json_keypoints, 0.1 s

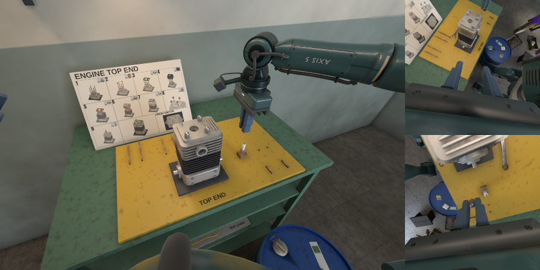R 495 -183 196, 0 1 -100, 99 15 0, 12. L 306 208 408, 33 -58 -74, -87 -50 -1, 40. Base. Head -7 41. Camera 113 -11 512, 75 -9 -66, -12 -99 0
{"right": {"points": [494.5, -183.8, 315.9, 478.8, -185.2, 195.8, 510.5, -180.4, 195.9]}, "left": {"points": [266.1, 277.0, 497.1, 280.3, 192.9, 407.5, 332.1, 222.5, 407.8]}, "base": [0.0, 0.0, 0.000], "head": [-0.124, 0.720]}

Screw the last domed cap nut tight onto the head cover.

{"right": {"points": [497.0, -150.8, 349.9, 485.5, -157.5, 229.8, 508.0, -142.2, 229.9]}, "left": {"points": [266.2, 277.2, 496.9, 280.3, 193.1, 407.4, 332.2, 222.6, 407.7]}}
